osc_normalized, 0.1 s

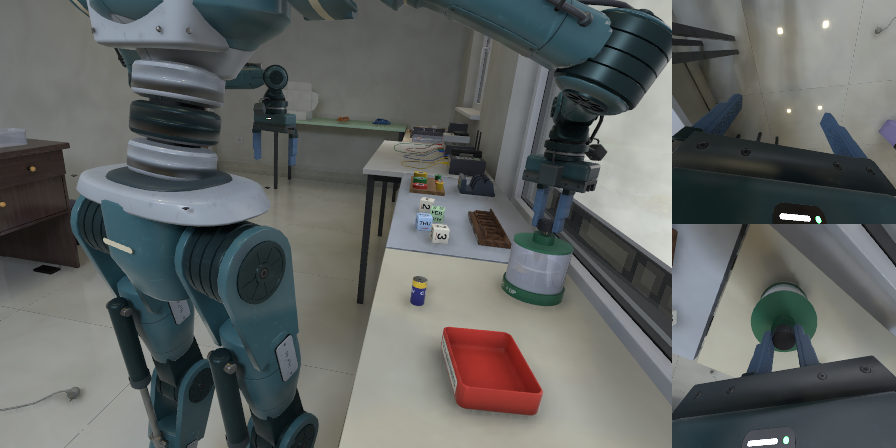R 431 -472 146, 0 0 -100, -39 -92 1, 28. L 464 218 168, 0 0 -100, 0 100 0, 110. Base. Camera -394 -492 369, 82 48 -33, 52 -85 6

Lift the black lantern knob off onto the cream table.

[0.001, -0.002, 0.002, -0.002, 0.001, 0.012, 1.00, 0.000, 0.000, 0.000, 0.000, 0.000, 0.000, -1.00, 0.000, 0.000, 0.000]
